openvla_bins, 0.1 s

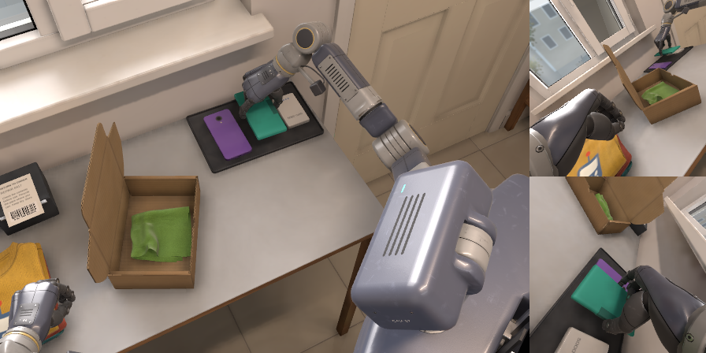R -13 -160 1398, -8 42 90, -91 33 -24, 48, tips 15 2 124, 14 87 125, 6 44 64, -10 41 57, -22 41 52. L -357 226 1048, 10 16 98, 8 98 -17, 0, tips 15 -43 124, 21 -53 126, 4 -52 125, -13 -51 122, -28 -53 110. Base. Camera 1142, 0 -56 -83

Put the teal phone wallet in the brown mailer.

122 139 115 128 132 133 88 128 128 128 128 128 128 128 128 128 128 128 128 128 128 128 128 128 128 128 128 128 0 128 128 128 128 128 128 128 128 128 128 128 128 128 128 128 128 128 128
